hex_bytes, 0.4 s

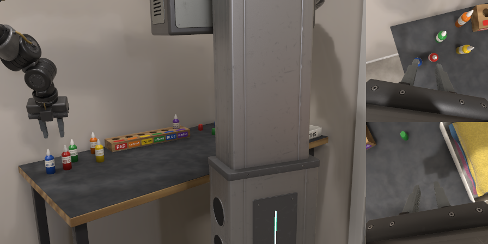R 207 297 1422, -7 98 19, 93 0 36, 30. L -412 295 1165, -6 91 40, 99 1 14, 38. Base. Camera 425, -1 23 97, 100 4 0

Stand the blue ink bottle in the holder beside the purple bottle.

800800800800800800B9D72D71D80488F7AF698A8A800800800
